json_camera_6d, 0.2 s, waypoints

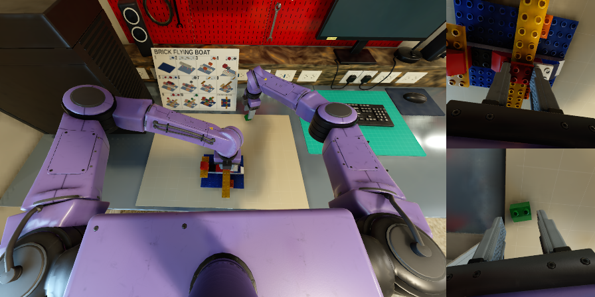R 137 -191 796, 0 45 89, 25 86 -44, 48. L 15 72 635, 0 45 89, 100 3 -2, 31. Base. Head -1 63. Camera 683, 0 -45 -89
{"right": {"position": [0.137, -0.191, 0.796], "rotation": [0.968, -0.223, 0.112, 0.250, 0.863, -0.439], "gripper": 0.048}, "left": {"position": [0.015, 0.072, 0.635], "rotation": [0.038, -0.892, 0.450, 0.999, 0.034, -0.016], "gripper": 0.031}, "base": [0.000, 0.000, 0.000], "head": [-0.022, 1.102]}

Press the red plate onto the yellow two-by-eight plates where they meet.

{"right": {"position": [0.136, -0.191, 0.795], "rotation": [0.967, -0.228, 0.112, 0.254, 0.860, -0.443], "gripper": 0.048}, "left": {"position": [0.015, 0.076, 0.643], "rotation": [0.036, -0.892, 0.450, 0.999, 0.030, -0.020], "gripper": 0.021}, "base": [0.000, 0.000, 0.000], "head": [-0.022, 1.100]}
